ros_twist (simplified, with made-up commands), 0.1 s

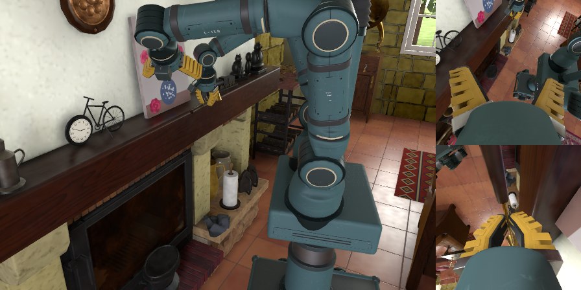R 480 -270 1111, 3 -31 -95, 97 -21 10, 3. L 447 184 1320, 8 -76 -65, -99 -11 1, 87. Camera 132 1026 1523, 21 -89 -41, -97 -23 1

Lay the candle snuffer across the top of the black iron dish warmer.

right_twist: {linear: {x: -0.001, y: 0.000, z: -0.036}, angular: {x: 0.00, y: 0.00, z: 0.00}}
right_gripper: {position: 0.000}
left_twist: {linear: {x: 0.000, y: 0.000, z: -0.035}, angular: {x: 0.00, y: 0.00, z: 0.00}}
left_gripper: {position: 0.087}
